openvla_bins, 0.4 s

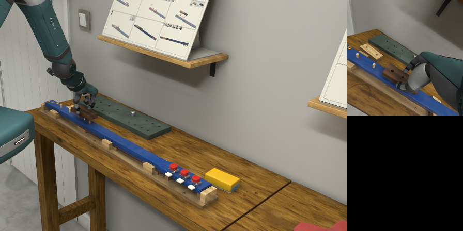R -325 -22 1497, -22 82 53, 69 -25 68, 20, tips 15 23 124, 15 70 125, 7 45 62. Base. Camera 1547, 5 -92 -39

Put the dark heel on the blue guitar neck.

127 141 133 128 128 128 13 127 128 128 128 128 128 128 128 128 128 128 128
